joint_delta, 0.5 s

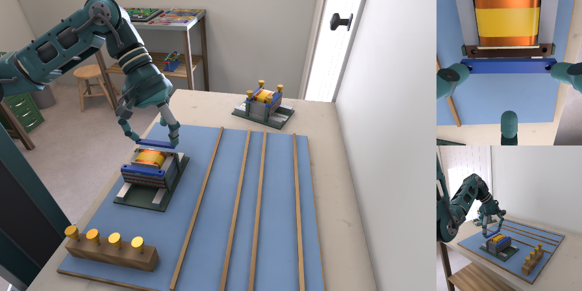R joints -30 2 113 -29 -90 -125, 400 139 108, 0 10 -100, -87 49 5, 74, tips 0 -54 152, 48 28 153, -23 13 148. Torso joints 767. Base. Camera 665 -288 455, -21 74 -64, 97 25 -3

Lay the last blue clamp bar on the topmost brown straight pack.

R510493499508513496485t500521497i474485495m500500500 B500500500
